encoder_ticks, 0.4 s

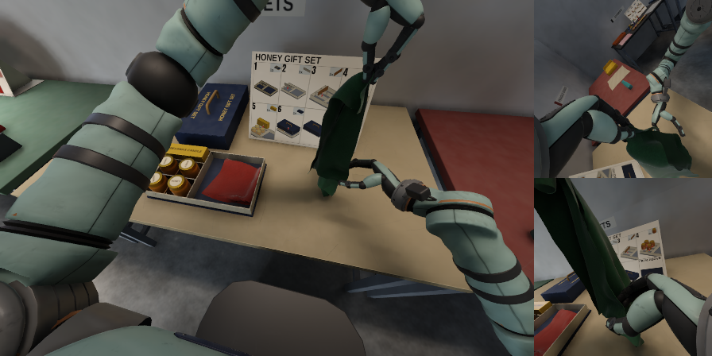R joints 21 41 -14 134 65 -63 94, 451 -94 154, 6 88 -46, 100 -7 0, 30, tips 13 18 104, 17 60 105, 3 61 105. L joints 104 26 -36 75 133 -113 23, 480 -70 373, 0 0 -100, -2 100 0, 0, tips 15 -36 105, 19 -43 106, 3 -36 104. Torso joints 201. Base. Camera 164 17 511, 56 16 -82, 22 -97 -4
2293,2520,1894,3572,2786,1334,3113,30,13,18,104,17,60,105,3,61,105,3228,2343,1640,2901,3559,766,2308,0,15,-36,105,19,-43,106,3,-36,104,201,0,0,2048

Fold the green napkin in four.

2299,2511,1886,3572,2776,1326,3122,20,13,23,104,17,54,105,4,54,105,3228,2343,1640,2901,3559,766,2307,0,16,-60,94,16,-27,99,4,-30,101,201,0,0,2048
